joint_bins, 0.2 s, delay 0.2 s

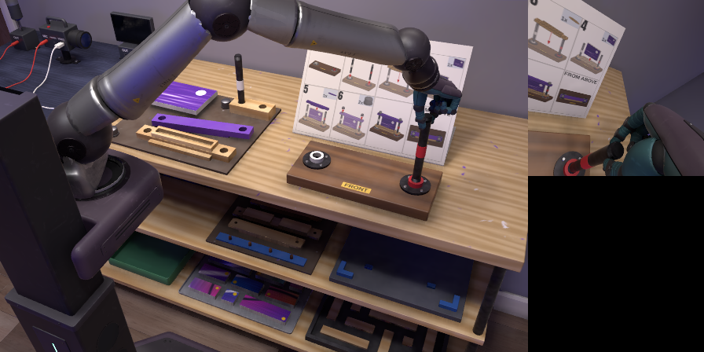R joints 64 53 14 59 9 37 -35, 499 -548 215, 0 0 -100, 87 -49 0, 7, tips 14 32 124, 17 63 125, 6 45 69, -10 42 62, -21 40 56. Torso joints 756. Base. Camera -499 -653 847, 69 35 -63, 42 -91 -4

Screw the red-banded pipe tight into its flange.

128 128 128 128 128 128 128 37 126 127 128 129 130 128 128 128 128 128 128 128 128 128 128 128 128 128 128
